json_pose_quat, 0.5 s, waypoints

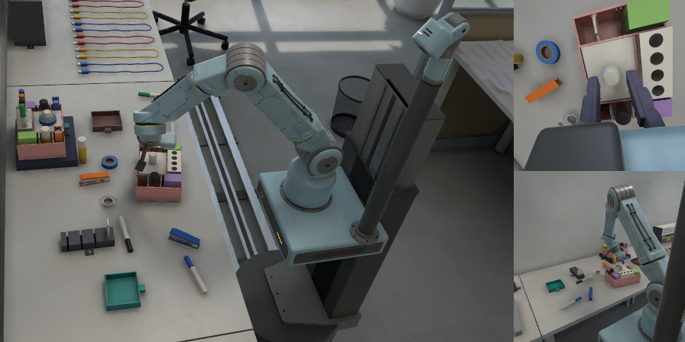R 523 -184 136, -9 -46 -88, -98 19 0, 30. Base. Camera 774 1123 1313, -32 -67 -67, -94 28 16
{"arm": {"position": [0.523, -0.184, 0.136], "rotation": [0.187, 0.617, -0.749, 0.153], "gripper": 0.030}, "base": [0.000, 0.000, 0.000]}

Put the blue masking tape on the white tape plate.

{"arm": {"position": [0.614, -0.261, 0.134], "rotation": [0.074, 0.499, -0.860, 0.080], "gripper": 0.071}}
